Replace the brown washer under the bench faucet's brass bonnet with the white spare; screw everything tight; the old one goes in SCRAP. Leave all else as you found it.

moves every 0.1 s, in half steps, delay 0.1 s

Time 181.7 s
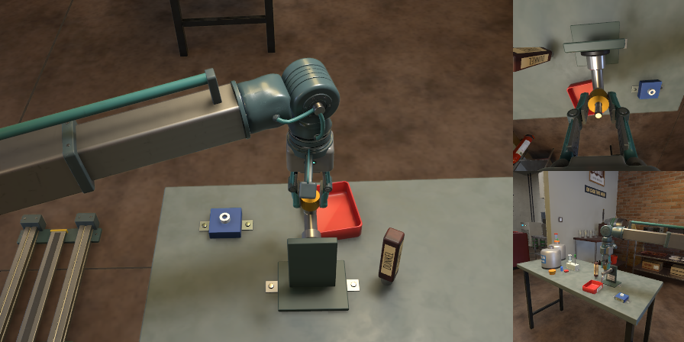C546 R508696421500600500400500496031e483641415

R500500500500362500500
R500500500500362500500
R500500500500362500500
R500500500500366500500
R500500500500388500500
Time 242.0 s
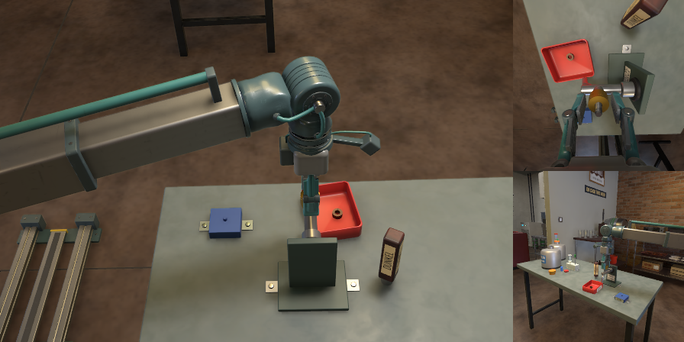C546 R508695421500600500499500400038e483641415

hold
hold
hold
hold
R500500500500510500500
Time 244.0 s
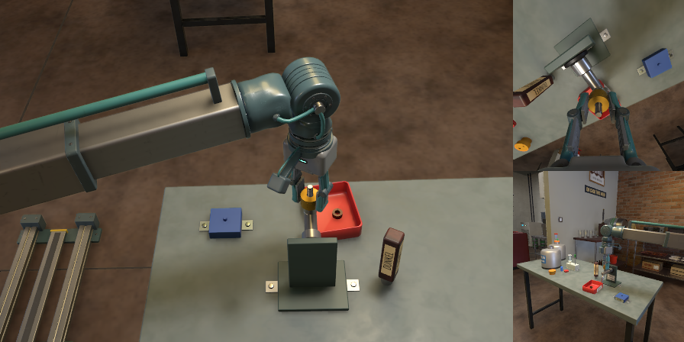C546 R508695421500600500420500560031e483641415

R500500500500640500500
R500500500500638500500
R500500500500638500500
R500500500500638500500
R500500500500640500500
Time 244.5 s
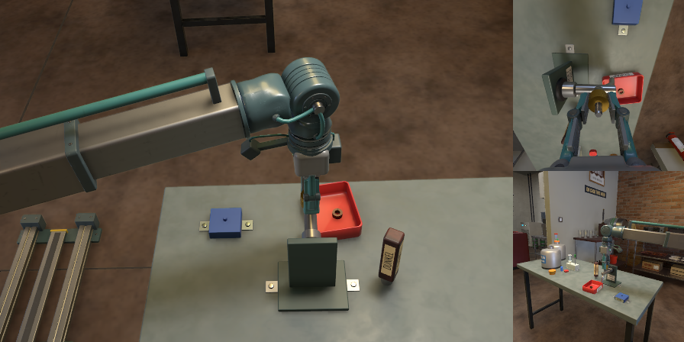C546 R507696421500600500505500600031e483641415

R500500500500640500500
R500500500500640500500
R500500500500640500500
R500500500500640500500
R500500500500640500500
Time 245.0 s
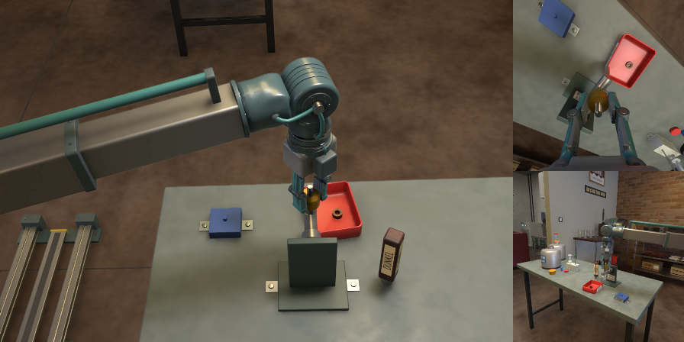C546 R507696421500600500586500551031e483641415

R500500500500638500500
R500500500500638500500
R500500500500638500500
R500500500500640500500
R500500500500624500500
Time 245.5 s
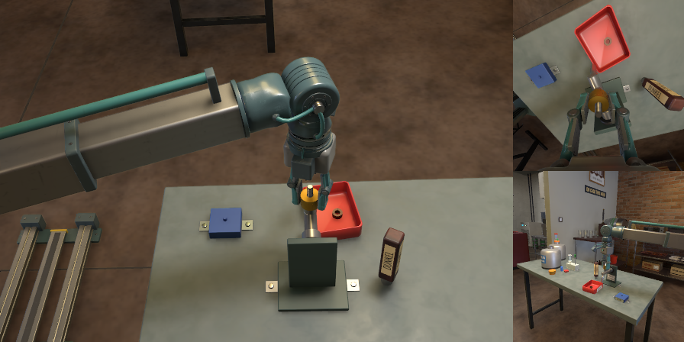C546 R508696421500600500590500457031e483641415

R500500500500598500500
R500500500500564500500
R500500500500534500500
R500500500500516500512
hold
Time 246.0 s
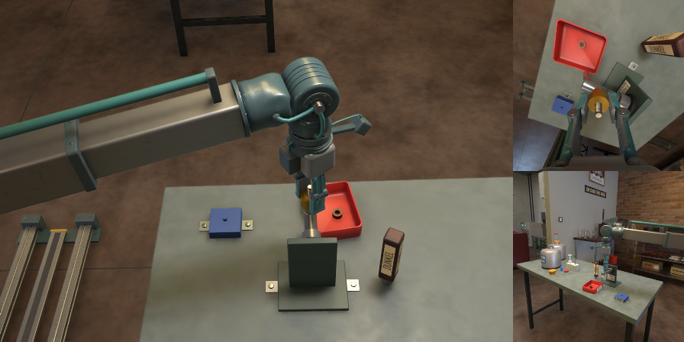C546 R508696421500600500547500412031e483641415

hold
hold
hold
hold
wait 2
R500500500500454500500
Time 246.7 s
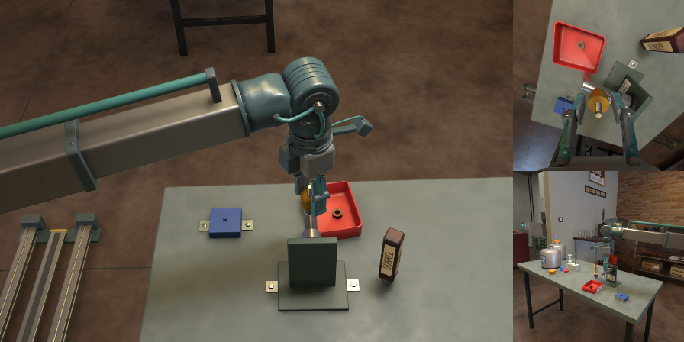C546 R508696421500600500544500410043e483641415

R500500500500408500500
R500500500500374500500
R500500500500362500500
R500500500500358500500
R500500500500356500500
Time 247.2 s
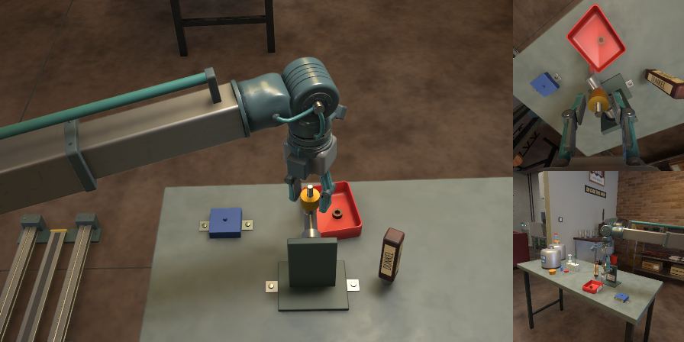C546 R508696421500600500591500459043e483641415

R500500500501356502500
R500500500501356502500
R500500500500356500500
R500500500500356500500
R500500500500356500500
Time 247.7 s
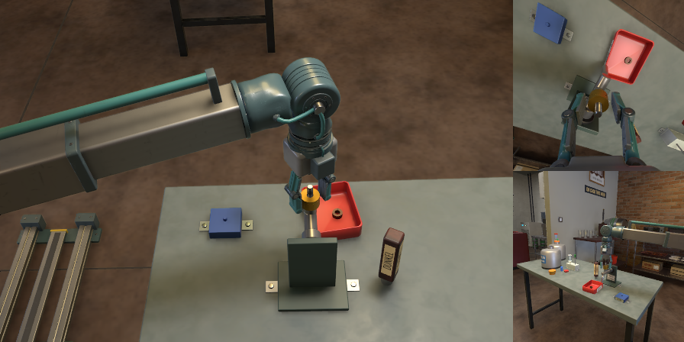C546 R508696421500600500583500555043e483641415

R500500500500356500500
R500500500500356500500
R500500500500356500500
R500500500500356500500
R500500500500356500500
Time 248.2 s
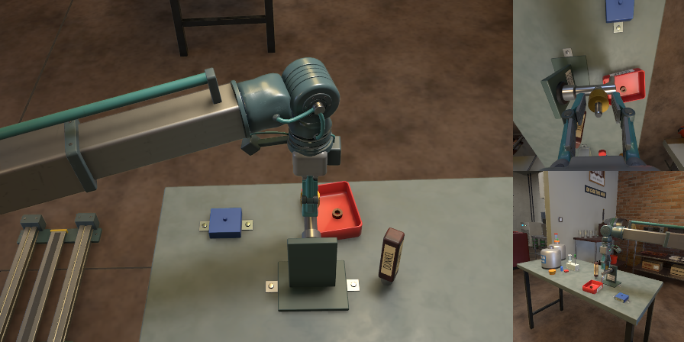C546 R508696421500600500497500600043e483641415

R500500500500356500500
R500500500500356500500
R500500500500356500500
R500500500500356500500
R500500500500356500500
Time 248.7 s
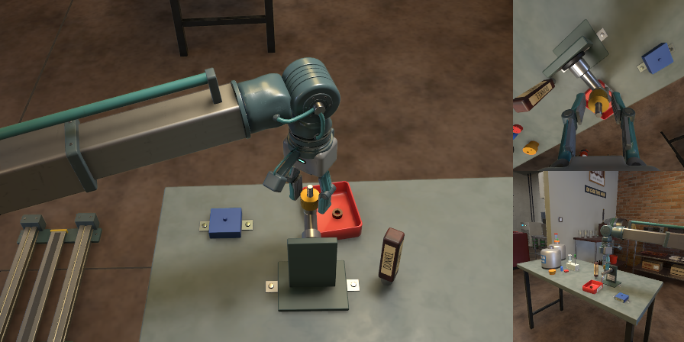C546 R508696421500600500413500550043e483641415

R500500500500356500500
R500500500500356500500
R500500500500356500500
R500500500500356500500
R500500500500356500500
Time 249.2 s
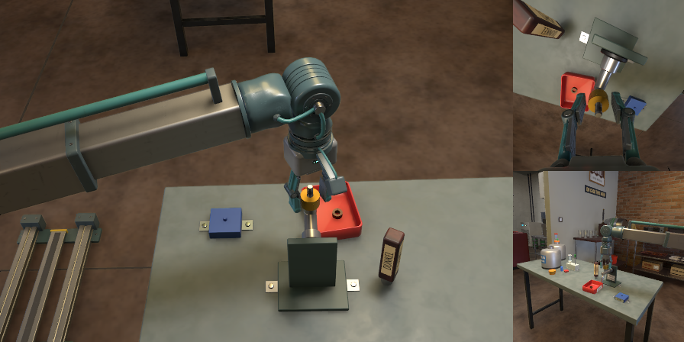C546 R508696421500600500412500453043e483641415

R500500500500356500500
R500500500500362500500
R500500500500388500500
R500500500500420500500
R500500500500454500500
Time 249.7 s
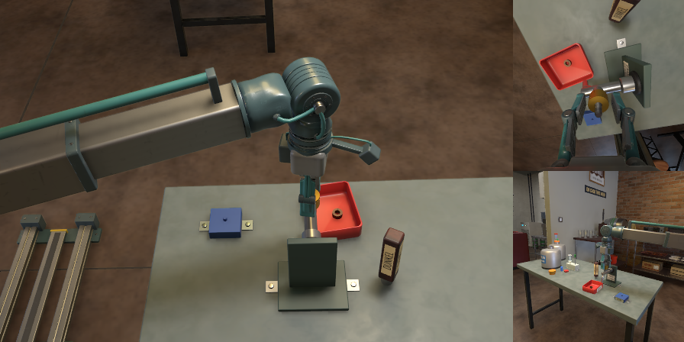C546 R508696421500600500485500401043e483641415

hold
hold
R500500500500498500460
R500500500500500500460
R500500500500500500460
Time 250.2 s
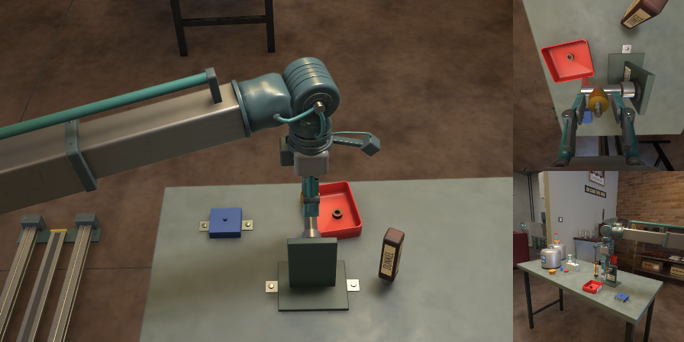C546 R508696421500600500499500400041e483641415

R500500500500500500462
hold
hold
R500500500500504500500
R500500500500520500500
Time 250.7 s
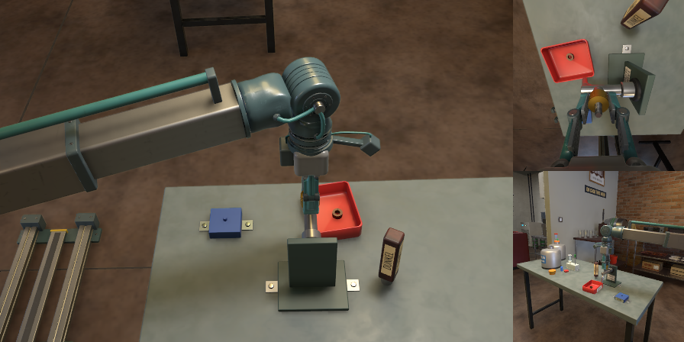C546 R508696421500600500499500400031e483641415

R500500500500542500500
R500500500500576500500
R500500500500606500500
R500500500500626500500
R500500500500634500500
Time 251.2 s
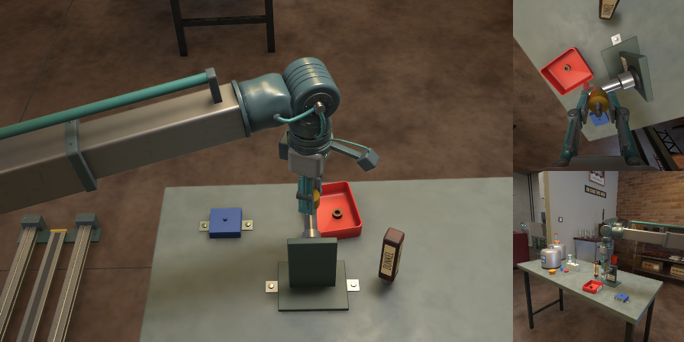C546 R508696421500600500456500410030e483641415

R500500500500638500500
R500500500500638500500
R500500500500640500500
R500500500500640500500
R500500500500640500500
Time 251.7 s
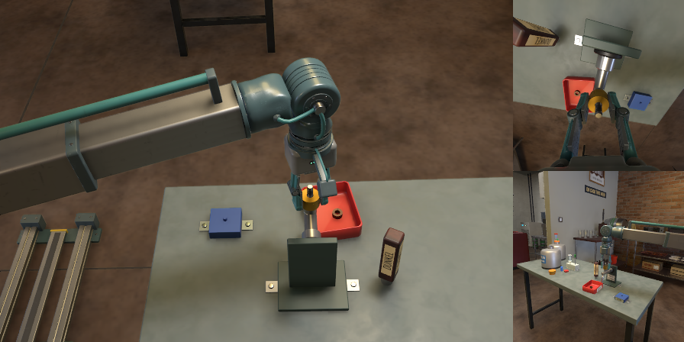C546 R508696421500600500401500486030e483641415

R500500500500640500500
R500500500500638500500
R500500500500638500500
R500500500500638500500
R500500500500640500500
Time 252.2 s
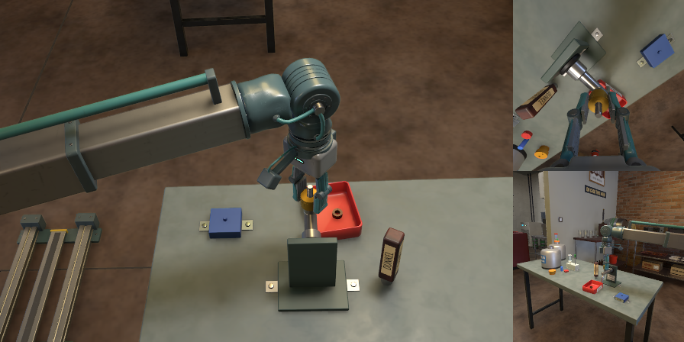C546 R507696421500600500433500574030e483641415

R500500500500640500500
R500500500500640500500
R500500500500640500500
R500500500500640500500
R500500500500640500500
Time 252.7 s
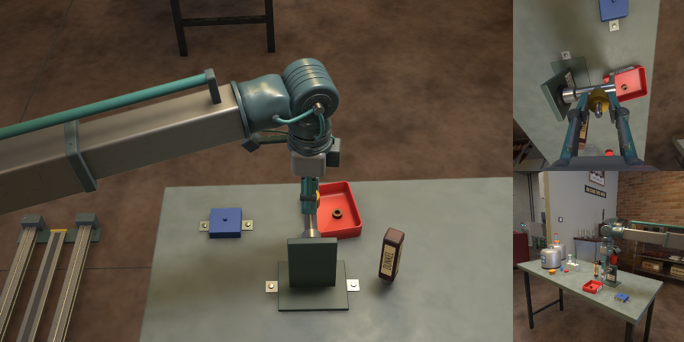C546 R507696421500600500525500597030e483641415

R500500500500638500500
R500500500500638500500
R500500500500638500500
R500500500500640500500
R500500500500640500500
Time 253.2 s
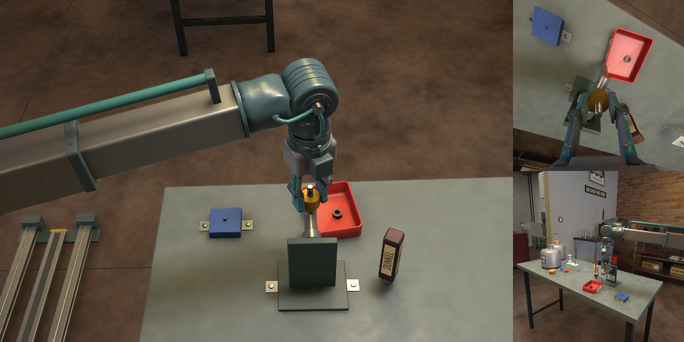C546 R507696421500600500594500534030e483641415

R500500500500640500500
R500500500500640500500
R500500500500640500500
R500500500500634500500
R500500500500610500500
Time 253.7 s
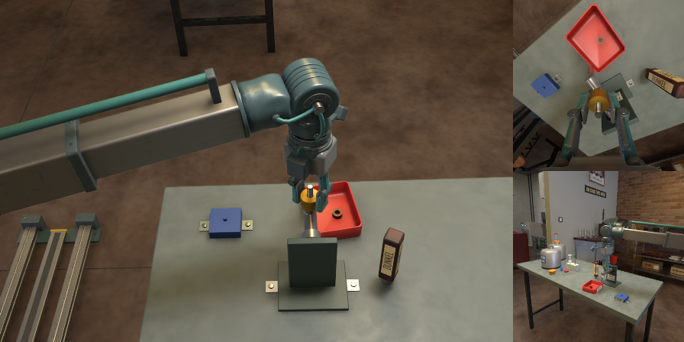C546 R508696421500600500580500440030e483641415

R500500500500582500500
R500500500500548500500
R500500500500524500512
hold
hold
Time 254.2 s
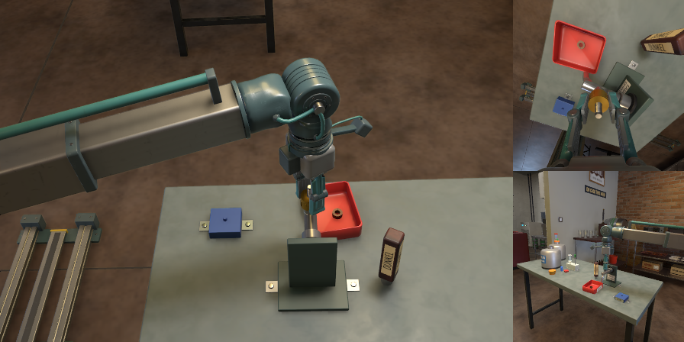C546 R508696421500600500545500411033e483641415

hold
hold
hold
R500500500500454500500
R500500500500410500500
R500500500500374500500
